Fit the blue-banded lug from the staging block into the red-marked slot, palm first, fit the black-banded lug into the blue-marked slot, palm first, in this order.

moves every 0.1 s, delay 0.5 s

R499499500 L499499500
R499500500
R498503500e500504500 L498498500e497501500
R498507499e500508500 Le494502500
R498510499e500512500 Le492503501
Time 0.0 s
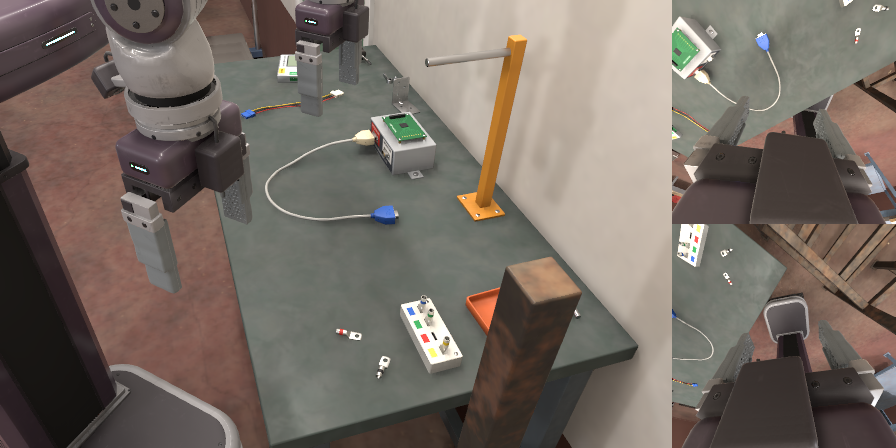C540 R467587351500600500452500412094e426474355 L496590432499600500452500412094e469468435

R499513500e500514500 L499498499e491504501
R499516500e500517500 Le489506501
R499518500e500519500 Le488507501
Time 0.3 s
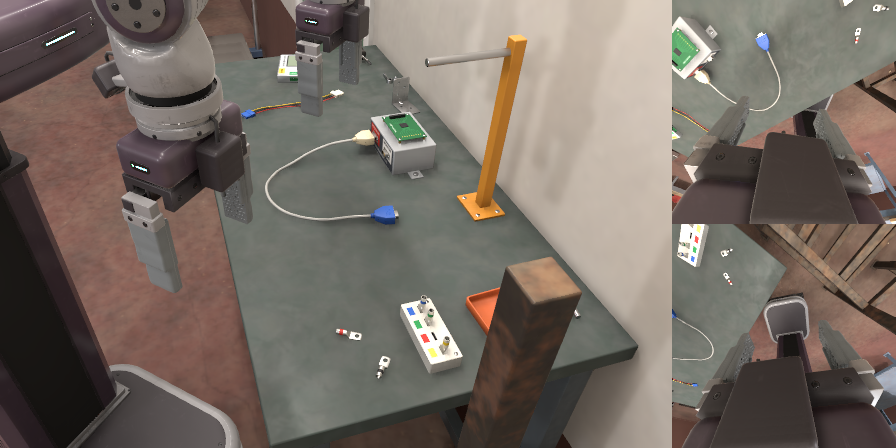C540 R468587351500600500452499412094e426475355 L496590432499600500452500412094e469468435

R499518500e500519500 Le488508502
R499518500e501518500 Le488508502
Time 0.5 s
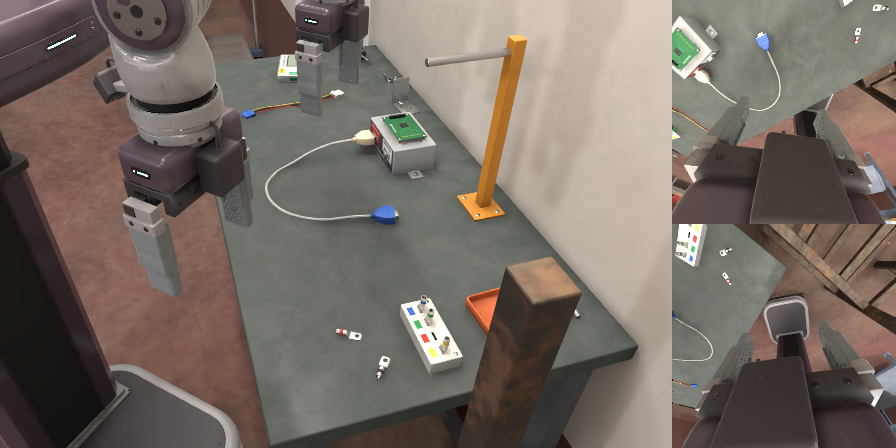C540 R467590351499600500452499412094e426477355 L496590432499600500452500412094e467469436

R498519499e501518499 Le489508502
R498518499e501518499 Le489508501
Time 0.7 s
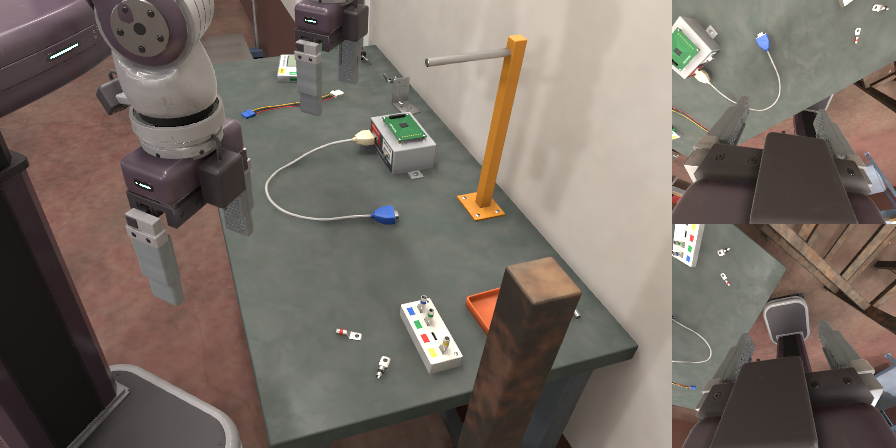C540 R467593351500600500452499412094e426481355 L496590432499600500452500412094e465470436

R499516500e500517500 L498500500e490509501
R499513500e499515500 Le490509501
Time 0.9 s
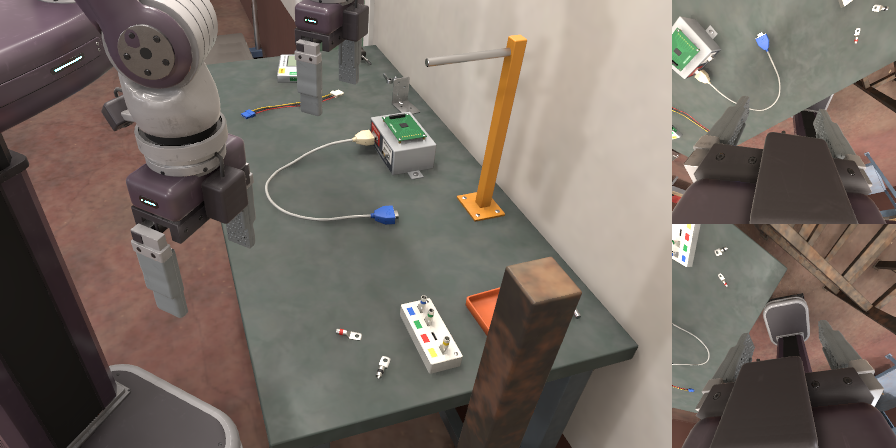C540 R467597351499600500452499412094e426485355 L496590432499600500452500412094e462472436

R499510500e498512500 Le491508501
R499506500e499508500 L499500500e495506501
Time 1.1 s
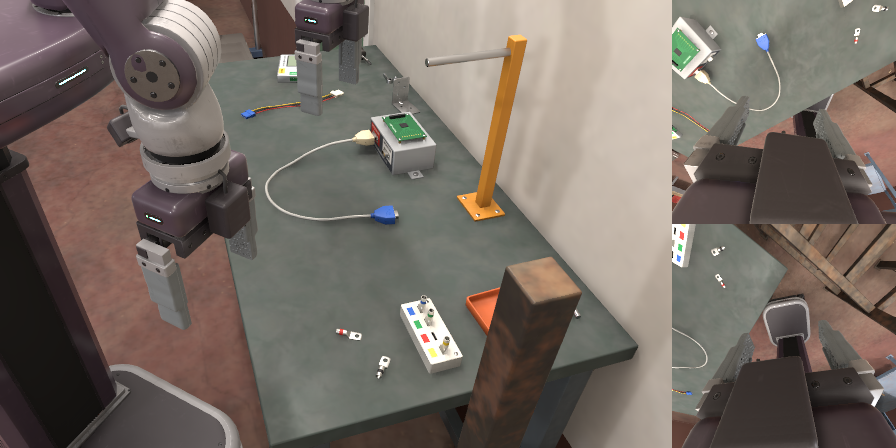C540 R467601351499600500452499412094e427489355 L496590432499600500452500412094e459473437

R499503500e500504500 Le498503500
hold
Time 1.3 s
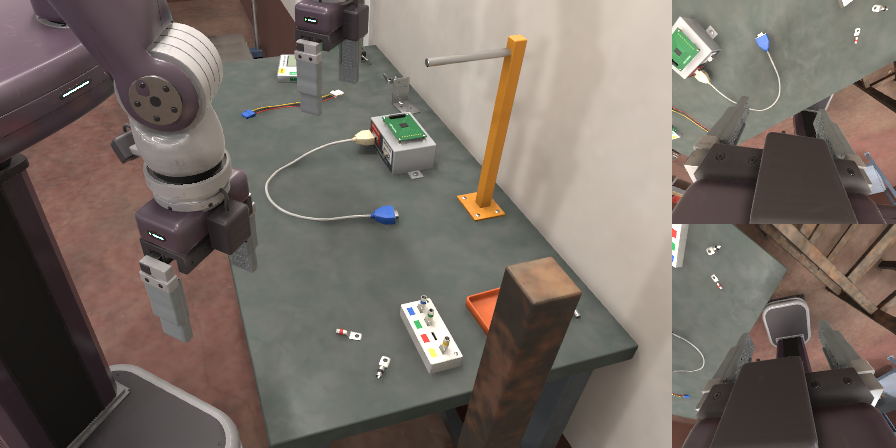C540 R467605351499600500452499412094e427493355 L496590432500600500452500412094e457475437

hold
R507502504500497497460
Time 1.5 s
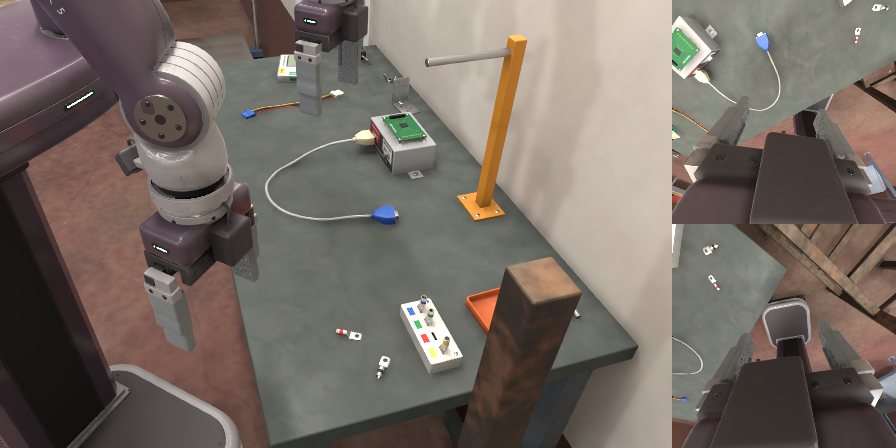C540 R467608351499600500452499412094e426496355 L496590432499600500452500412094e455477437

R516505510500494495460
R526508515499491492460 L499499500
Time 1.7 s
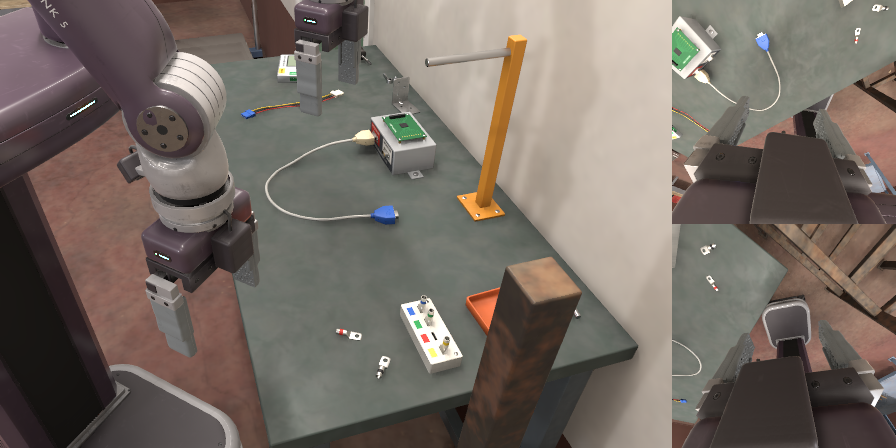C540 R467609351500600500452499412094e426496355 L496590432499600500452500412094e454477437

R533510519499488490460
R536511521499486489500
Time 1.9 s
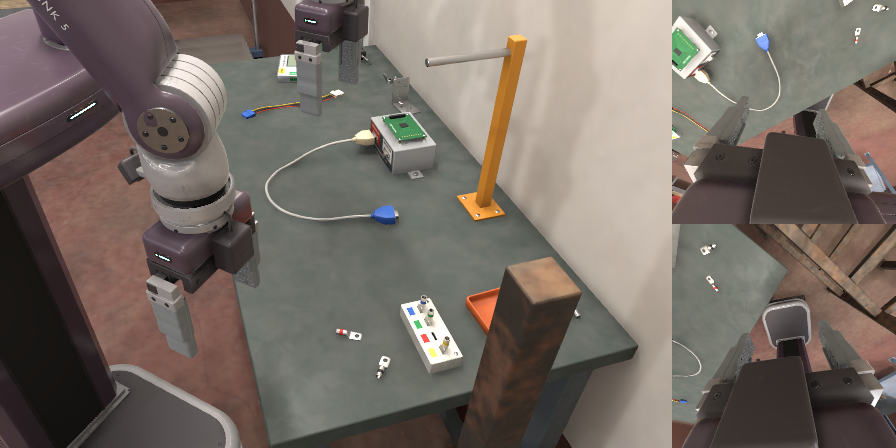C540 R467610351500600500452499412094e426497355 L496590432499600500452500412094e454477437

R538510522499486488500
R538510522499486487500
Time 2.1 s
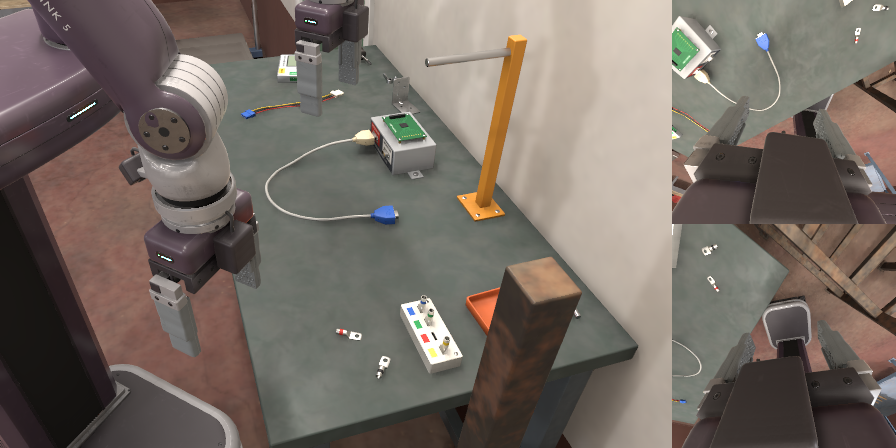C540 R470610352502600500455501411061e427498356 L496590432499600500452500412094e454478437

R538511522499486487500
R537511521500486487500
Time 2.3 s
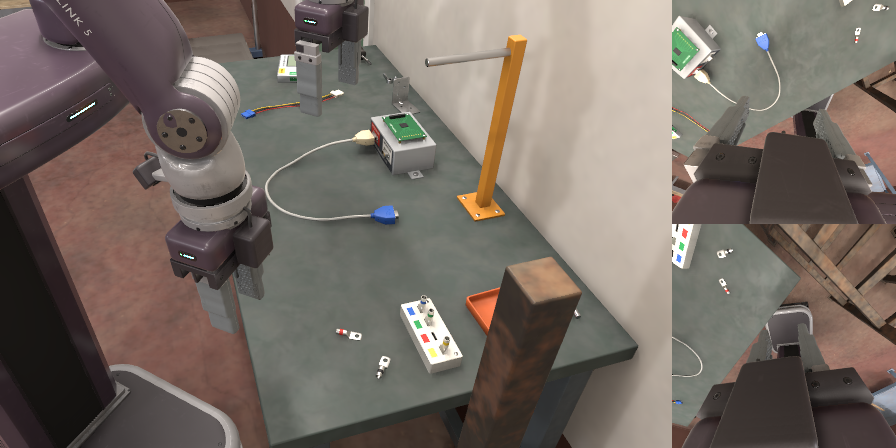C540 R476613356508600499462502408021e430501359 L496590432499600500452500412094e454477437

R538510522500486487500
R538510522499486488500
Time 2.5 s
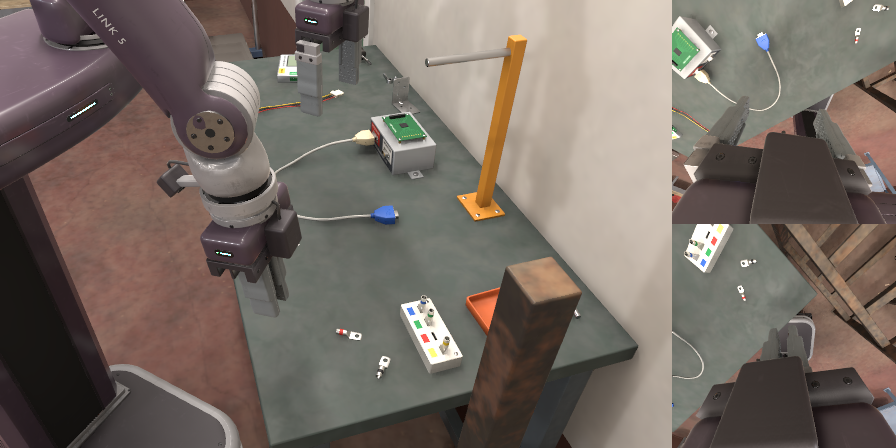C540 R485615360516599499472504404014e433505361 L496590432499600500452500412094e454477437

R538510522499486488500
R538510522499486487500
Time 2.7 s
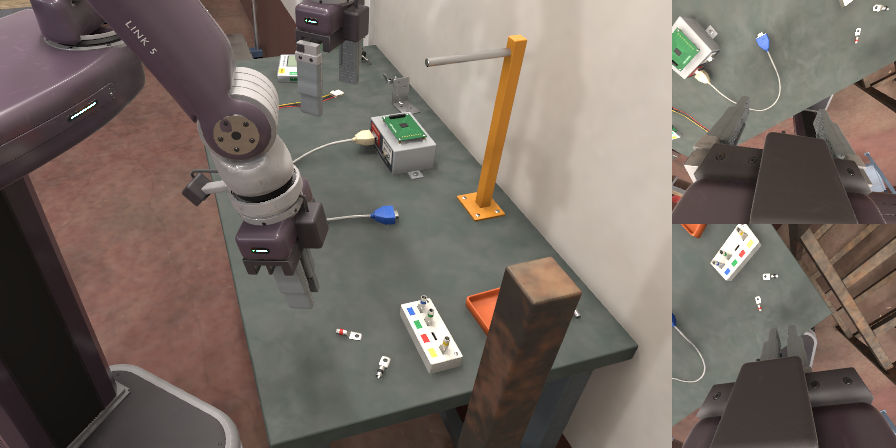C540 R493618365524597501482505402014e436509364 L496590432499600500452500412094e454477437

R537510521499487487500
R533512520500488489500
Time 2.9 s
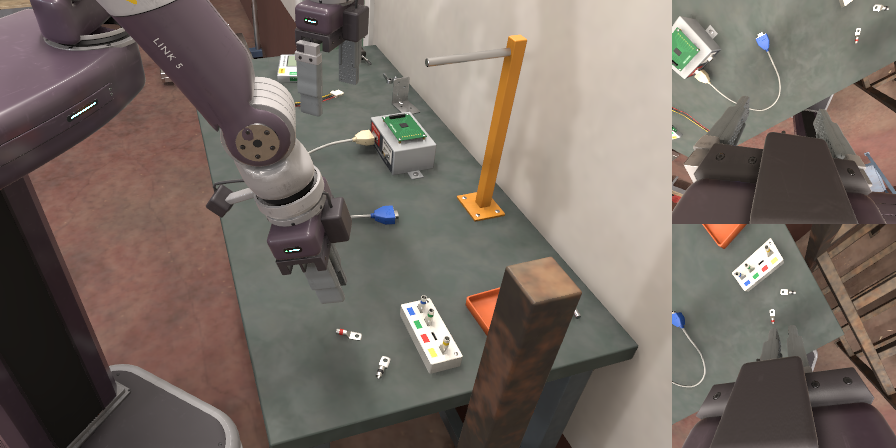C540 R502620369533594503493506400014e438514365 L496590432499600500452500412094e454477437

R528513517500489490500
R518514511500493493500
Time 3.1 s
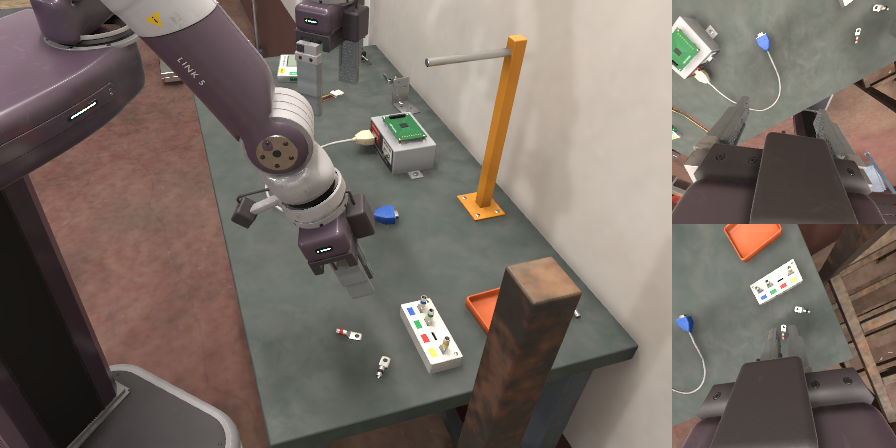C540 R508622373538592505501505400014e440517366 L496590432499600500452500412094e454477437

R508514505500497496500
R502509502
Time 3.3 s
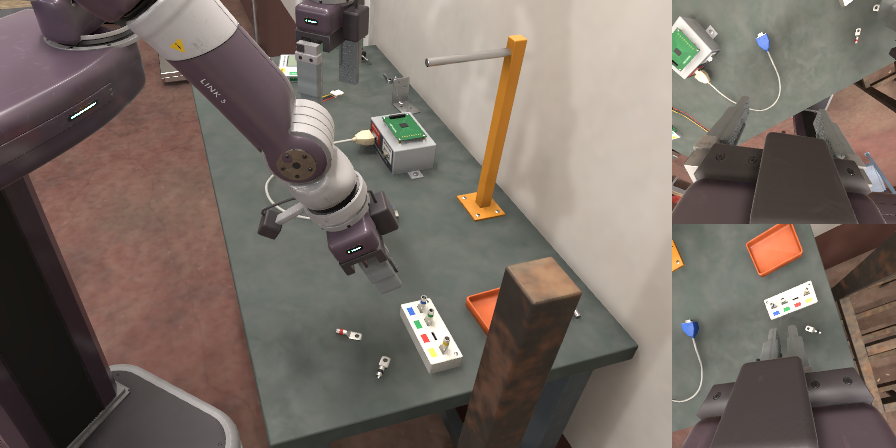C540 R519626379547588510515503401014e443528368 L496590432499600500452500412094e454477437

R500503500
R500500500
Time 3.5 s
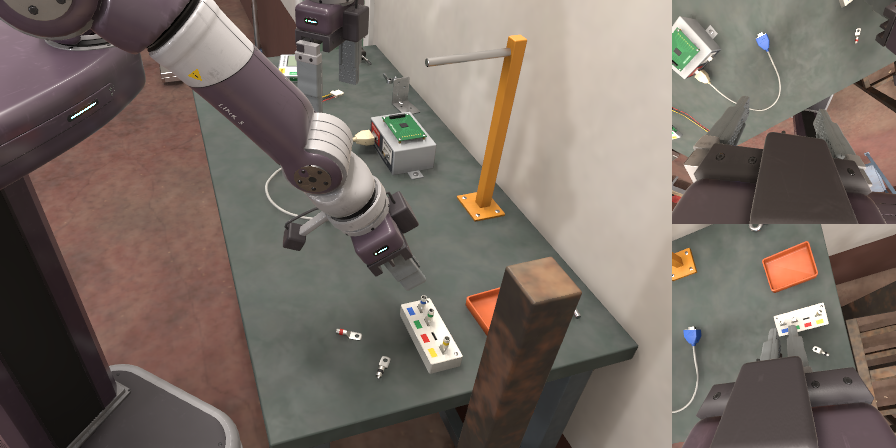C540 R526629383551585514523501403014e444536369 L496590432499600500452500412094e454477437

hold
hold
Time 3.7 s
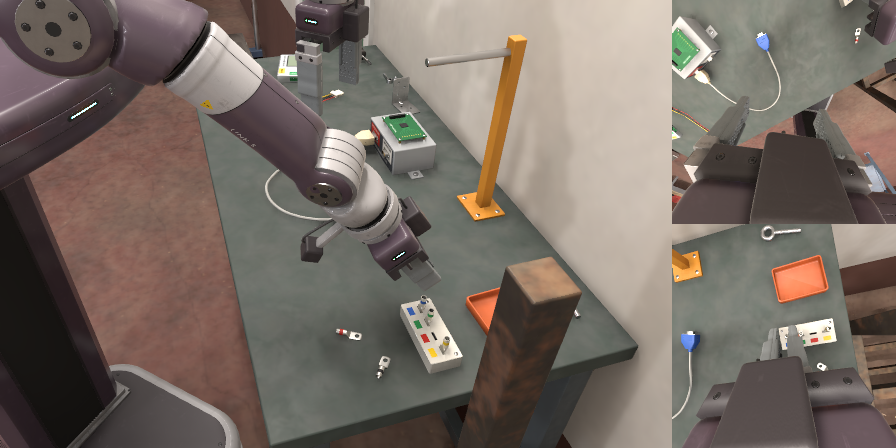C540 R529632385554583516528500404014e444542369 L496590432499600500452500412094e454477437

hold
hold
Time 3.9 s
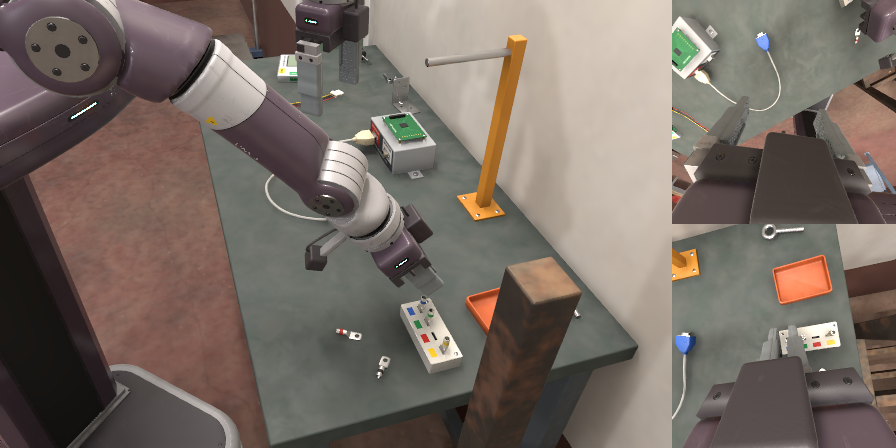C540 R530634385555582516528500404014e444543369 L496590432499600500452500412094e454477437

hold
R497498499
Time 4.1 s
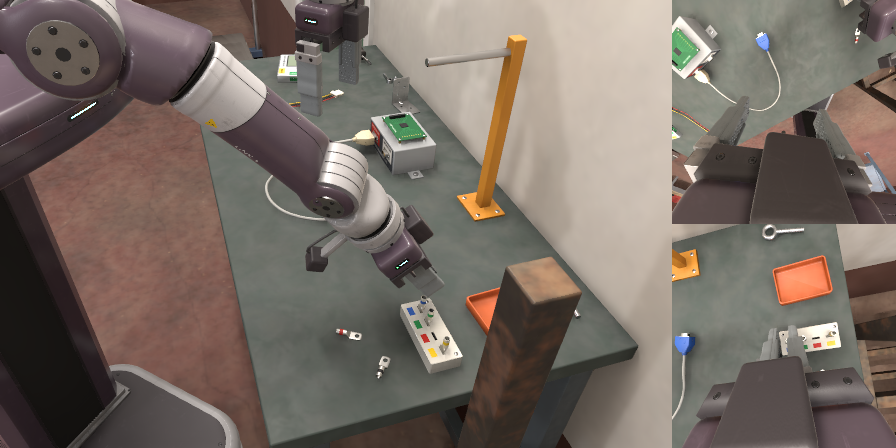C540 R530634385555582516528500404014e444543370 L496590432499600500452500412094e454477437

hold
R498498499
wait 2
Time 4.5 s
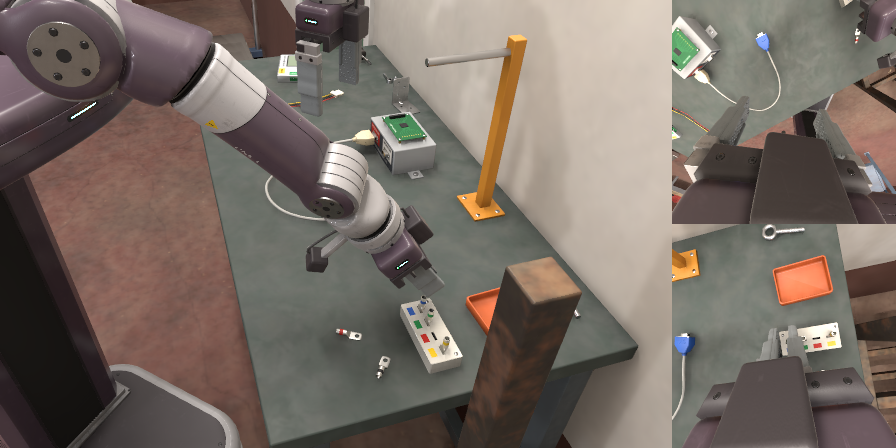C540 R530634385555582516528500404014e444543369 L496590432499600500452500412094e454477437

R498502498500499500500
R498506497
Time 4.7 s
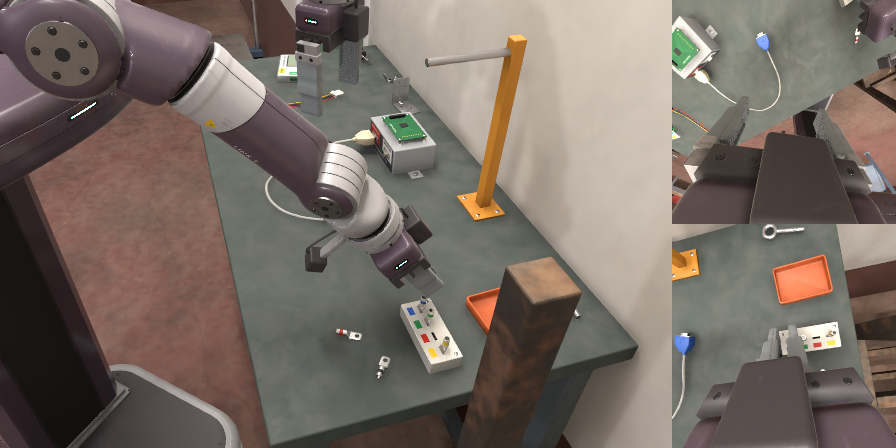C540 R530634385555582516528500404014e444543369 L496590432499600500452500412094e454477437

R498510497
R498511499
R499511500
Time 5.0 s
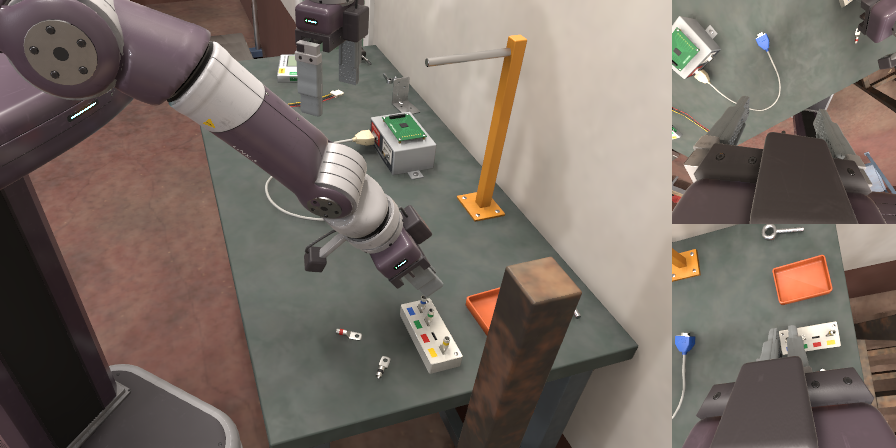C540 R530634385555582516528500404014e444543369 L496590432499600500452500412094e454477437

R499509500
R499505499
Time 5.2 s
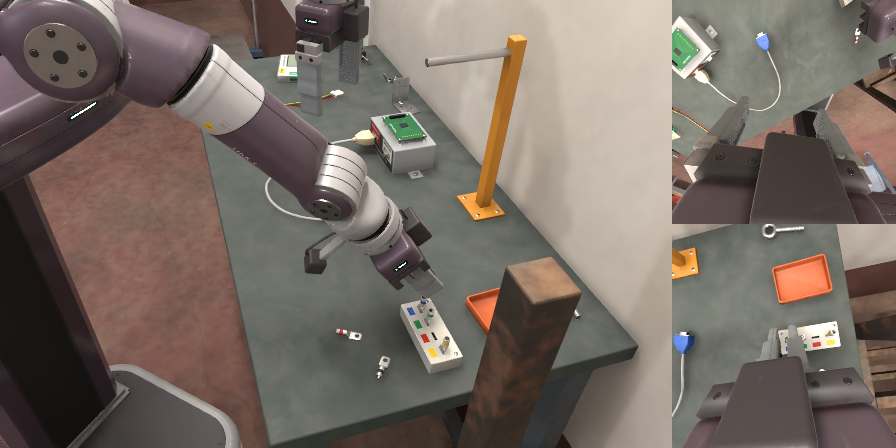C540 R529635384555582516529500404014e443545369 L496590432499600500452500412094e454477437

R499502499
hold
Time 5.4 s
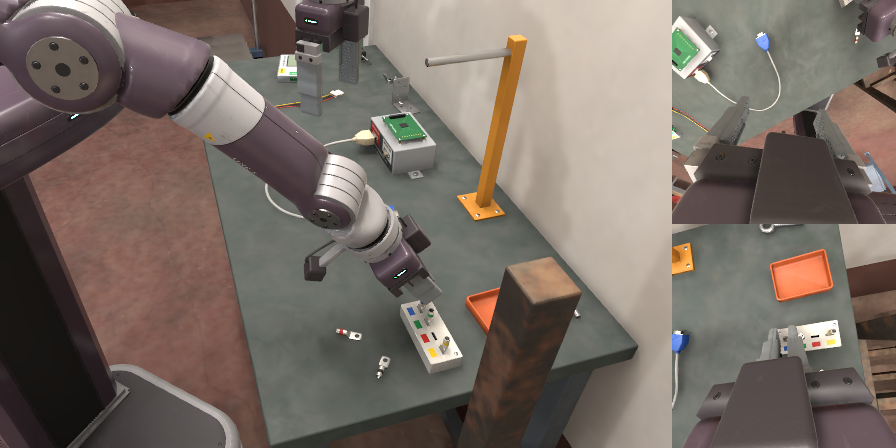C540 R529638384555582516529500404014e443547369 L496590432499600500452500412094e454477437

R498500500
R498499500499500500486
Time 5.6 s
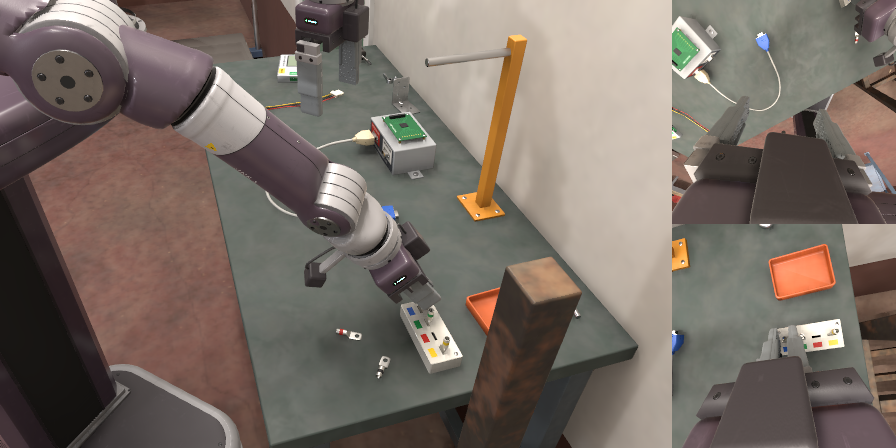C540 R529640384555582516529500404014e444549369 L496590432499600500452500412094e454477437

hold
hold
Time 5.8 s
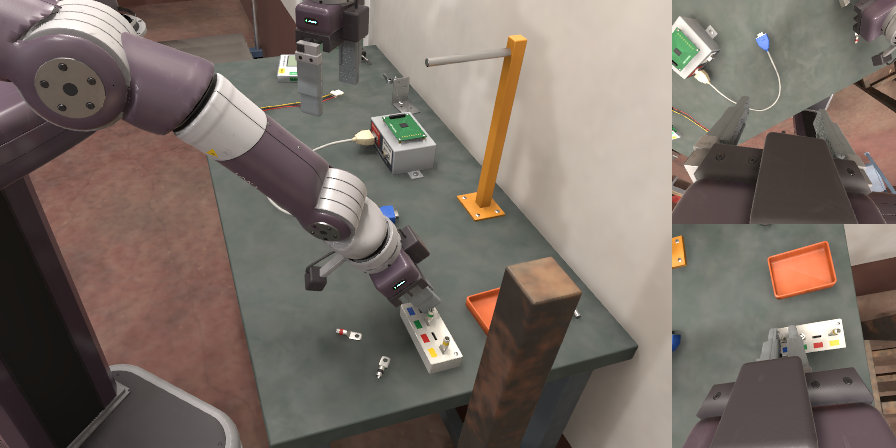C540 R529641384555582516529500404014e444550369 L496590432499600500452500412094e454477437

hold
hold
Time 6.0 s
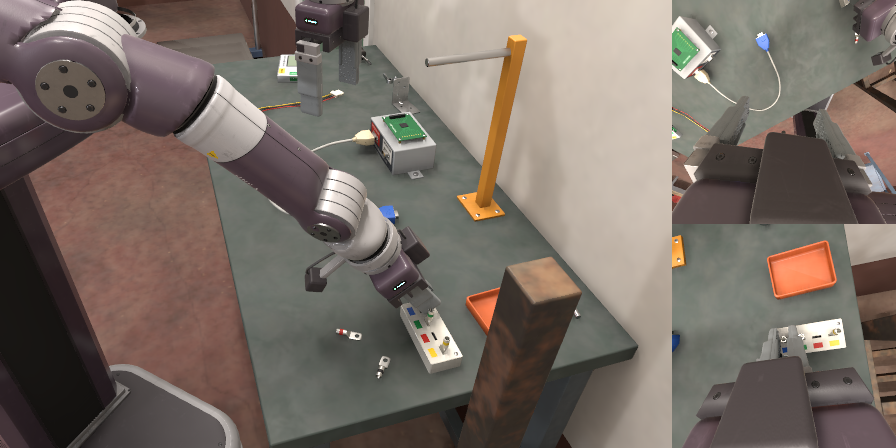C540 R529641384555582516529500404014e443550369 L496590432499600500452500412094e454477437

hold
R499494499
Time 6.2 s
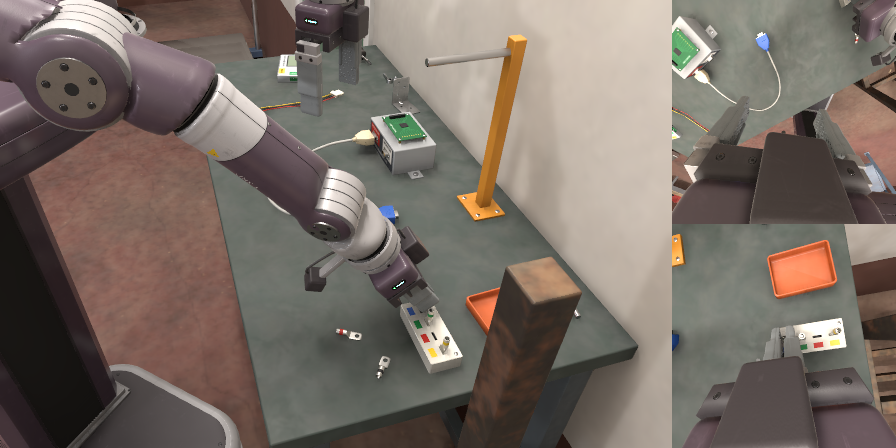C540 R529641384555582516529499404007e444550369 L496590432499600500452500412094e454477437

R499487499
R499480499
R499478497
R502480488501500500500
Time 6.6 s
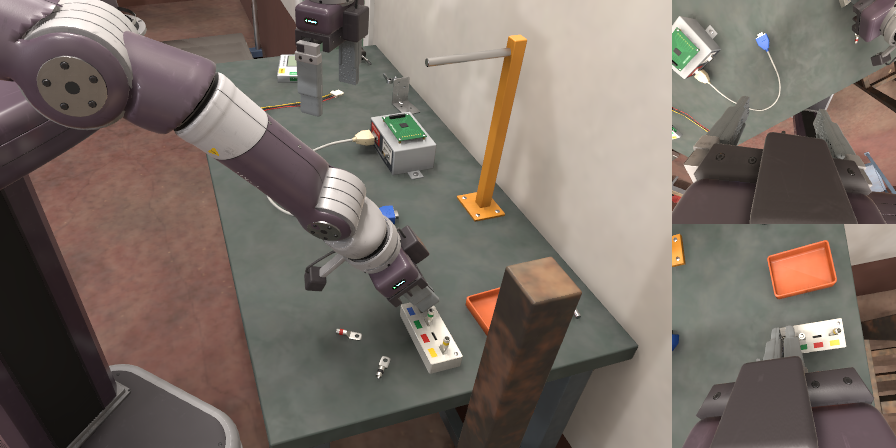C540 R529641384555582516529499404007e444550369 L496590432499600500452500412094e454477437

R505484478501500499500
R506495474
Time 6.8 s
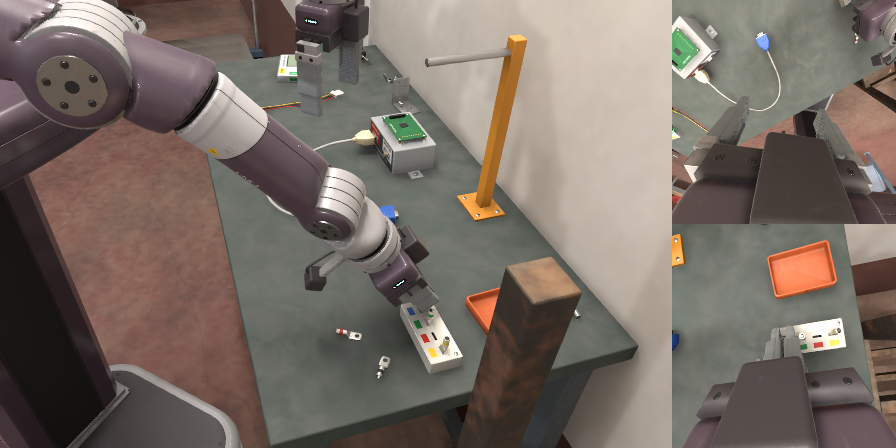C540 R529640384554582516529499404007e444548369 L496590432499600500452500412094e454477437

R506506477500500499500
R503513486
